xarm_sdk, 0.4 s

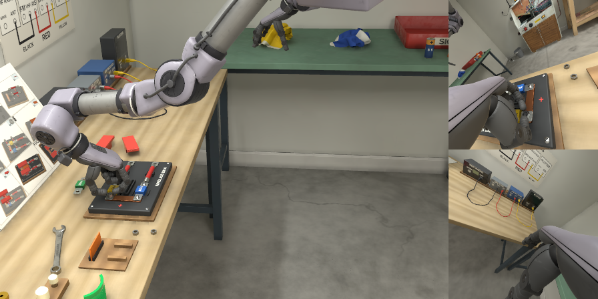R 408 -475 184, 0 0 -100, 100 0 0, 96, tips 15 -12 123, 26 105 124, 5 106 125, -16 106 122, -40 102 103. L 426 374 34, 0 0 -100, 61 80 0, 3, tips 16 -32 108, 22 -57 109, 5 -43 69, -11 -41 62, -27 -38 55. Base. Camera -372 1161 704, 46 -76 -46, -86 -50 -3
right.set_servo_cartesian([408.4, -474.8, 183.8, 180.0, 0.0, 90.0])
right.set_gripper_position(850)
right.move_thumb(15.0, -12.1, 123.1)
right.move_index(25.9, 105.4, 124.4)
right.move_middle(5.0, 106.3, 125.3)
right.move_ring(-16.1, 106.2, 121.7)
right.move_little(-39.7, 102.0, 103.2)
left.set_servo_cartesian([426.2, 374.0, 34.4, 179.9, -0.1, 142.7])
left.set_gripper_position(30)
left.move_thumb(16.0, -32.0, 108.3)
left.move_index(21.8, -57.4, 109.1)
left.move_middle(5.0, -43.4, 69.2)
left.move_ring(-11.5, -41.2, 61.6)
left.move_little(-27.2, -38.0, 55.1)
base.move(0.0, 0.0, 0.0)

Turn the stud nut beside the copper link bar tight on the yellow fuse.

right.set_servo_cartesian([407.6, -474.1, 183.2, 180.0, 0.0, 90.0])
left.set_servo_cartesian([428.0, 376.7, 33.8, 180.1, -0.1, 198.6])
left.set_gripper_position(42)
left.move_thumb(15.0, -32.3, 108.3)
left.move_index(21.7, -60.5, 109.0)
left.move_middle(5.0, -43.2, 74.1)
left.move_ring(-11.4, -40.2, 65.1)
left.move_little(-27.2, -38.0, 58.6)
base.move(0.1, 0.1, 0.0)
